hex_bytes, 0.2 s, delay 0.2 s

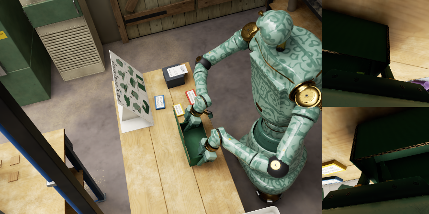R -84 1477 1025, -51 85 -12, 22 -1 -98, 28. L -27 1483 818, -51 85 -10, 21 1 -98, 28. Base. Camera 2316, -12 78 62, 99 15 0

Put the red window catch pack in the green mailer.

8137B562982F821879BFC7CF80B6587F78227D3BE6800800800
